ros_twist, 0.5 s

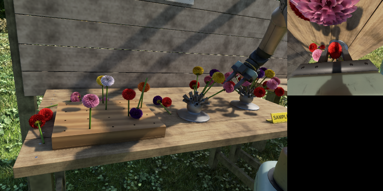R 313 -476 141, 51 28 -81, -83 41 -37, 41. Base. Camera 205 537 349, 49 -82 -30, -84 -53 8

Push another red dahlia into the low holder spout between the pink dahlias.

twist: {linear: {x: 0.030, y: 0.038, z: -0.026}, angular: {x: 0.00, y: 0.00, z: 0.00}}
gripper: {position: 0.038}
cmd_vel: {linear: {x: 0.000, y: 0.000}, angular: {z: 0.000}}
